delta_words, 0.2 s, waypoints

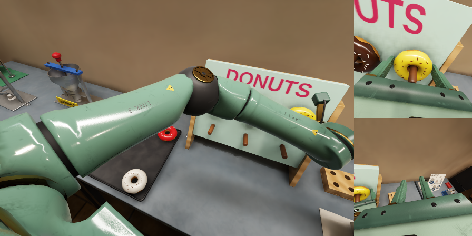R 444 131 237, 83 35 43, 54 -67 -50, 34. L 377 364 372, 36 46 82, 92 0 -40, 94. Base. Head 35 44. Camera 613, 0 69 72, 100 0 0

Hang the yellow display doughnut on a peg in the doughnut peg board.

R down 1 tipleft 1 L left 1 near 1 tipaway 0 open 10 B500500500 E499500
